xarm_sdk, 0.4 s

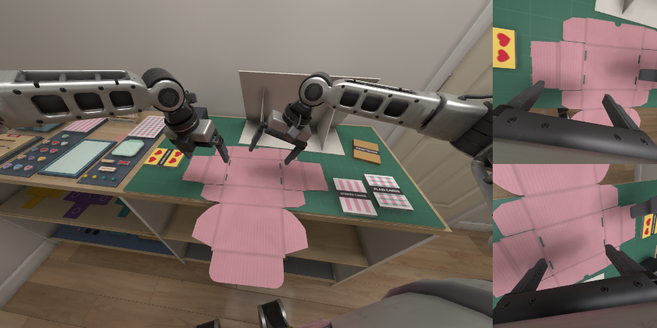R 464 -177 106, 13 35 -93, 30 88 37, 110. L 487 10 118, 16 -22 -96, -49 -87 12, 110. Base. Head -14 45. Camera 119 -19 435, 69 -17 -71, -24 -97 0
right.set_servo_cartesian([464.4, -177.0, 106.1, 158.0, 0.2, 160.8])
right.set_gripper_position(850)
left.set_servo_cartesian([486.5, 9.8, 117.9, 172.9, -14.1, -27.6])
left.set_gripper_position(850)
base.move(0.0, 0.0, 0.0)
head.move(-13.6, 45.0)

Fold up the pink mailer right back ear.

right.set_servo_cartesian([464.4, -177.1, 105.7, 158.1, 0.1, 160.8])
left.set_servo_cartesian([451.7, 26.8, 107.5, 173.6, -2.0, -20.2])
head.move(-13.5, 45.0)
